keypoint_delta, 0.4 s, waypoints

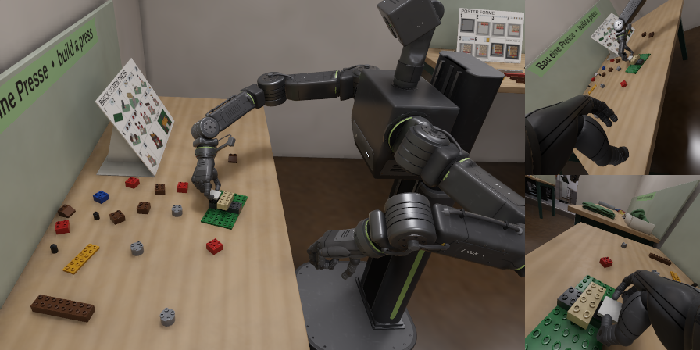R -91 691 896, 32 94 -12, -27 -3 -96, 17, tips 15 19 91, 15 58 93, 5 38 53, -9 36 47, -19 35 43. L 175 535 489, 0 100 0, 86 0 -51, 40, tips 12 -13 104, 20 -65 105, 6 -65 105, -9 -34 56, -18 -33 50. Base. Camera 737, 4 56 83, 100 -8 0

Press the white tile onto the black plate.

R498505500504496484512497514t500506497i501492496m500500500r500500500l500500500 L500500500496500502504500497t500500500i500500500l501500499 B500500500
